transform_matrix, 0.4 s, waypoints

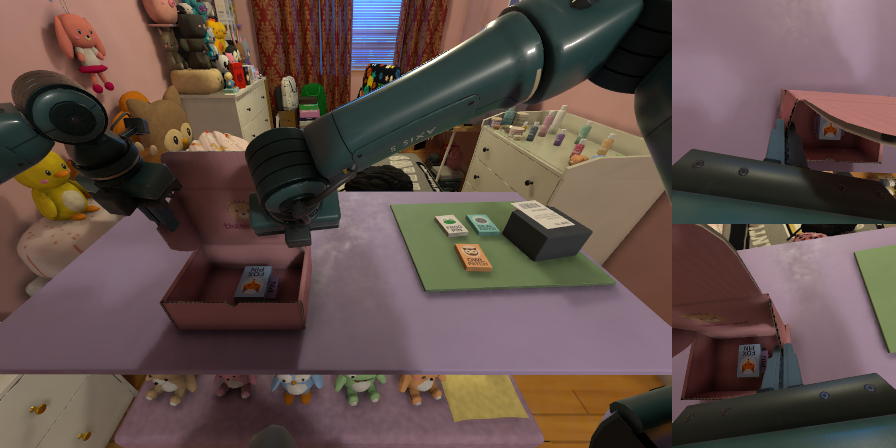R 466 -32 178, 62 -6 -79, -6 -100 3, 2. L 530 190 180, 30 -9 -95, -36 -93 -3, 2. Base. Head -12 36. Camera 115 -18 442, 79 -17 -59, -21 -98 0
right matrix: 0.785 -0.064 0.617 0.466 -0.035 -0.998 -0.059 -0.032 0.619 0.025 -0.785 0.178; gripper: 0.002
left matrix: 0.885 -0.358 0.296 0.530 -0.349 -0.933 -0.086 0.190 0.307 -0.027 -0.951 0.180; gripper: 0.002
base: 0.000 0.000 0.000
head: -0.209 0.629

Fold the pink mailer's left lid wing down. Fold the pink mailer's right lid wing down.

right matrix: 0.598 -0.273 0.754 0.449 -0.191 -0.962 -0.197 -0.012 0.779 -0.026 -0.627 0.156; gripper: 0.000
left matrix: 0.856 -0.143 0.498 0.505 -0.109 -0.989 -0.095 0.182 0.506 0.027 -0.862 0.163; gripper: 0.000
head: -0.208 0.629
